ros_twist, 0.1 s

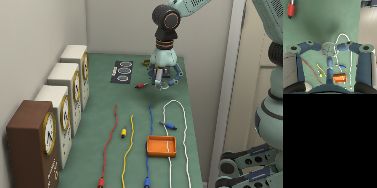R 393 280 67, 0 0 -100, -86 50 -1, 43, tips 0 -32 133, 26 14 132, -24 13 132. Base. Camera 138 1488 678, 23 -86 -46, -96 -28 3

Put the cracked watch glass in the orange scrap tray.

twist: {linear: {x: -0.059, y: 0.236, z: 0.001}, angular: {x: 0.00, y: 0.00, z: 0.00}}
gripper: {position: 0.028}
thumb: {thumb_x: 0.000, thumb_y: 0.000, thumb_z: 0.000}
index: {index_x: 0.000, index_y: 0.000, index_z: 0.000}
middle: {middle_x: 0.000, middle_y: 0.000, middle_z: 0.000}
cmd_vel: {linear: {x: 0.000, y: 0.000}, angular: {z: 0.00}}
